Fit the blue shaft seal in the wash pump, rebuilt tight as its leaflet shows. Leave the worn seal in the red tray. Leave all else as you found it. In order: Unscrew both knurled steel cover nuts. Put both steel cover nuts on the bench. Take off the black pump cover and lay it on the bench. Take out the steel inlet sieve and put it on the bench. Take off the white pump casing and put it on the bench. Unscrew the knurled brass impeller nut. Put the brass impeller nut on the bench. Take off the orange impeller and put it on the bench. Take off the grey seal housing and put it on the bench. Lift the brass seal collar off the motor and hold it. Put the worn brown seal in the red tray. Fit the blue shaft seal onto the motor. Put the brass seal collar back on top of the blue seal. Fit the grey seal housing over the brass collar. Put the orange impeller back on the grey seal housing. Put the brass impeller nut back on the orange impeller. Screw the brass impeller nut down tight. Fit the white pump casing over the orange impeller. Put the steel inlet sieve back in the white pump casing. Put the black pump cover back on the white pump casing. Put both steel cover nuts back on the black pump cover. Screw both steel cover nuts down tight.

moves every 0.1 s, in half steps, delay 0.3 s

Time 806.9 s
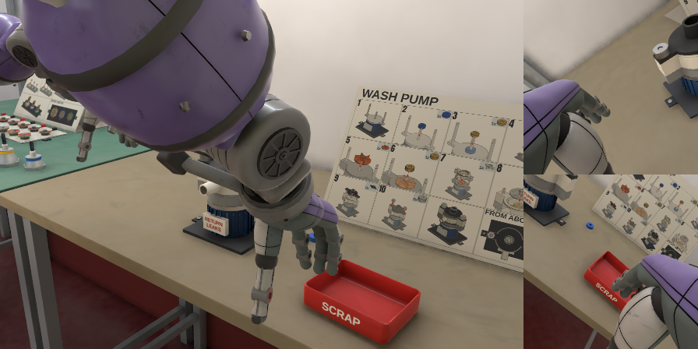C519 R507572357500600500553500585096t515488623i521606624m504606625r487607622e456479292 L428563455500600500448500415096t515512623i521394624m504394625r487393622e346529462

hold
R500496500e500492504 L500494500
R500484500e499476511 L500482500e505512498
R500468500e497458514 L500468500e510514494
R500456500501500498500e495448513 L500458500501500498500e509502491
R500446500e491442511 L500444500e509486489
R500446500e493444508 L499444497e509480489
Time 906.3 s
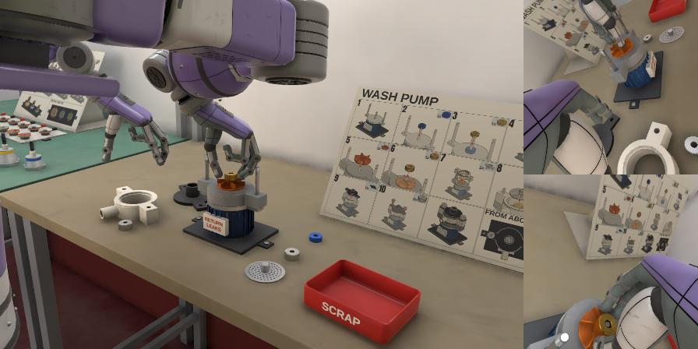C519 R486573454500600500599500510027t515526624i524568625m507568625r490540566e507511394 L434575477500600500400500502096t515510623i523396625m506396625r490460566e344498461

Rt499504500i500496500m500495500
R500500500500494500500t500499500i500496500m499500500
R500500500500490500500i500495500
R500502500500478500500t500506498i499499499m500496498
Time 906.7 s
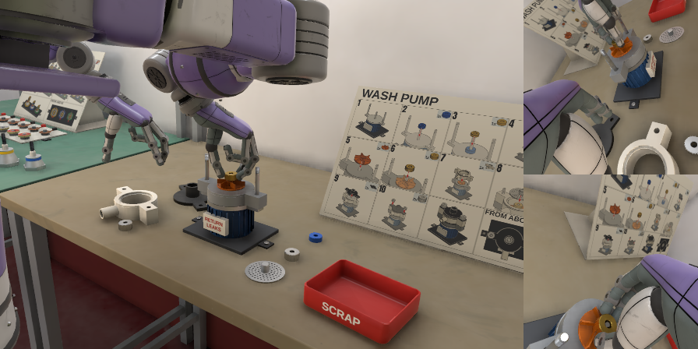C519 R486573454500600500599500511019t515529624i524563625m507563626r490540566e507510394 L434575476500600500400500502096t515510623i523396625m506396625r490460566e344498461

R500502500500464500500t500511497i499497498m500493497r500500497
R500500500500434500500t500509498m500495498
R500500500500406500500t500509498i499496499m500495499r500500497e557468447
R500498500500390500500t500510498r500500497
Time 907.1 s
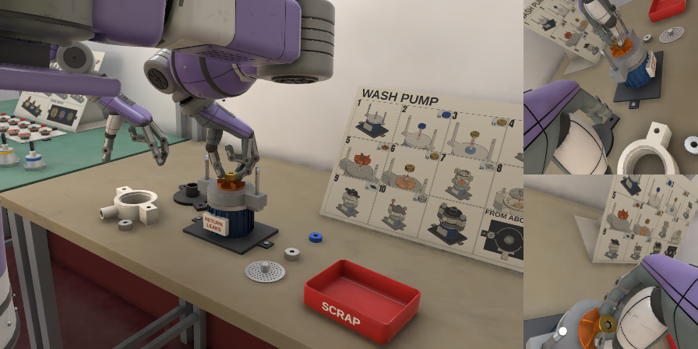C519 R486573454500600500596500527017t516530624i524562625m506562625r490540565e510509392 L434575477500600500400500502096t515510623i523396625m506396625r490460566e344498461

R500498500500390500500t500512497i499495499m500494498e559466432
R500500500501392503500t500513496i499494498m500493497r500500497
R500500500501392503500t500514496r500500497e538466444
R500500500501406503500
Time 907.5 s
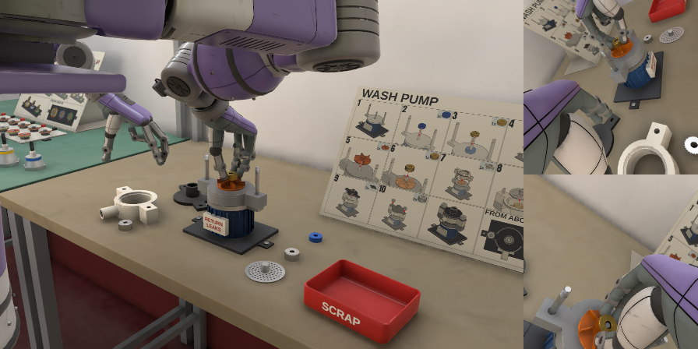C519 R486573454501600499553500585017t516530624i523562625m506562626r490540561e522503380 L434575476500600500400500502096t515510623i523396625m506396625r490460566e344498461

R498500499499418502500m499492497r500501498e508450490
R498500499499428502500
R500500500502438501500e489454515
R501500503502446501500r500501499e493488508
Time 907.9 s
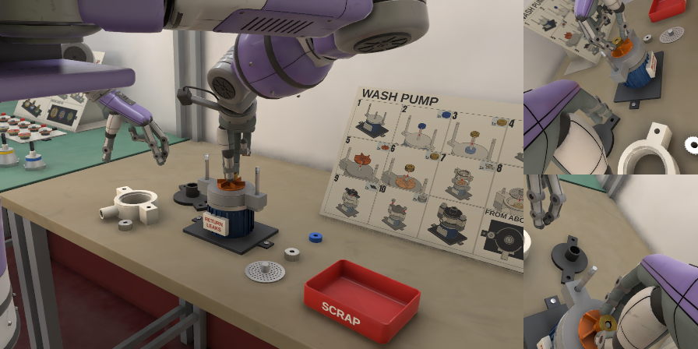C519 R486573453501600499480501598016t515530624i523562625m506562625r490541558e527495372 L434575476499600500400499502096t515510623i523396625m506396625r490460566e344498461

R501500503500448500500e503534495
R501500503500448500500e510570487
R501500503500440500500e500586491
R502500501500424500500e485588510
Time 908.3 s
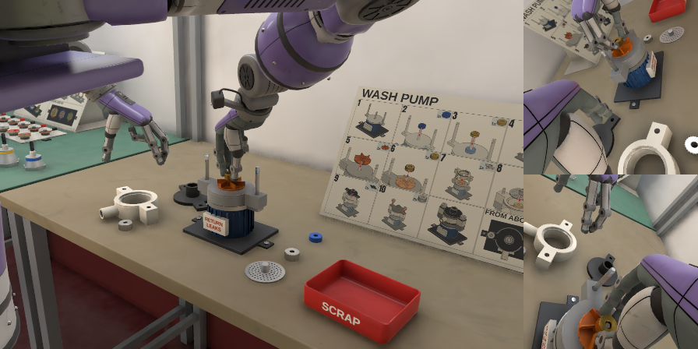C519 R486573454501600500443501582016t516530624i523561625m506561625r490542556e526493373 L434575476500600500400500502096t515510623i523396625m506396625r490460566e344498461

R500500500500410500500t499515496m500495498r499501499
R500500500499400502500
R500500500499392502500
R499500502500388500500
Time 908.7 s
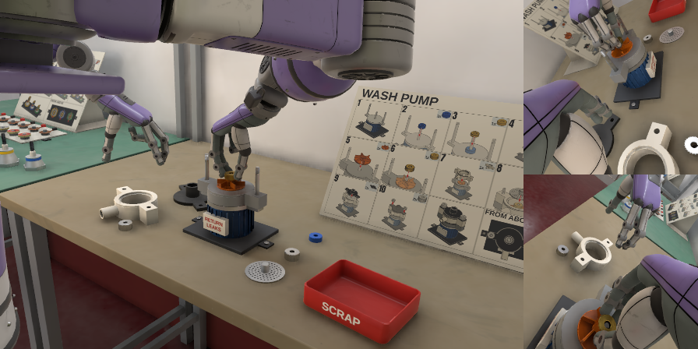C519 R486573454501600500412501547016t517530624i523562625m506560625r490543556e524508376 L434575476500600500400500502096t515510623i523396625m506396625r490460566e344498461

R497500501498394499500t497513496m500494497e402492597
R498500499498410499500
R498500499499436497500
R498500499499466497500
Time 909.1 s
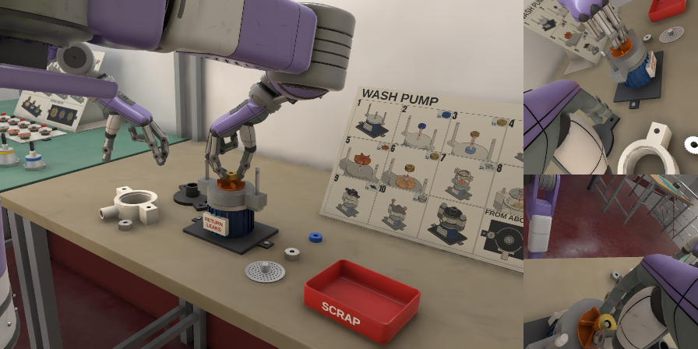C519 R486573454499600501404499471016t517531624i524562625m506560625r489543556e508511394 L434575476499600500400499502096t515510623i523396625m506396625r490460566e344498461

hold
hold
hold
R498500499498502499500t499506498i500497499m500497499
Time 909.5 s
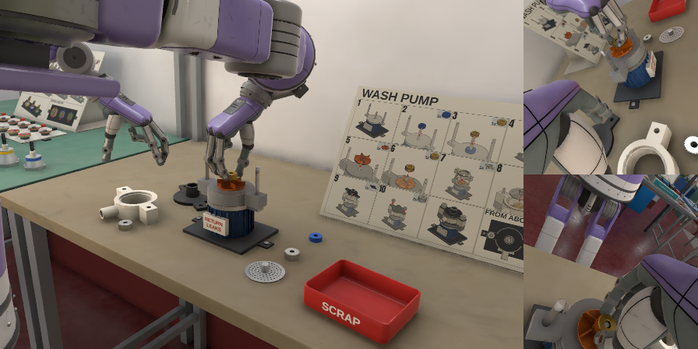C519 R486573454499600501417500445016t516530624i524562625m506561625r489543556e499510400 L434575476500600500400500502096t515510623i523396625m506396625r490460566e344498461

R498500499498508499500t500499500i500501500m500501500
R498500499498520499500e518494487
R500500500498534499500t500499500i500502500m500502500
R501500498498564499500t500499500i500503500m500503500
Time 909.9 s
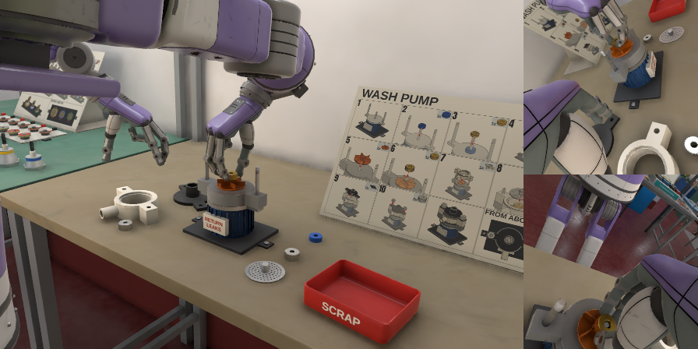C519 R486573454499600501415500447018t516529624i524563625m506561625r489543556e499510400 L434575476500600500400500502096t515510623i523396625m506396625r490460566e344498461

R501502498500594500500t500498500i500504500m500504500
R504498497502610501500t501497500e600496403
R501498498502610501500t500498500m500504500r500499502
R501498498501604503500r501498506e563474420
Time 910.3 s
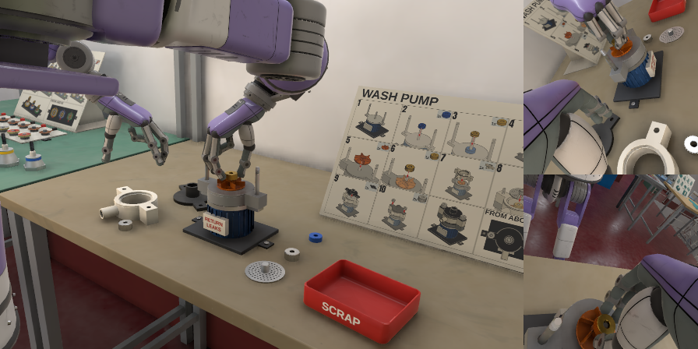C519 R486573454501600500401501488023t516527625i524566625m506564625r489543556e512510390 L434575477500600500400500502096t515510623i523396625m506396625r490459566e344498461

R500498500502596501500t499500500i500501500r501497507
R500498500502584501500m500501500r500498506e529444464
R498500499502568501500r500499504
R500498500502556501500r500500503
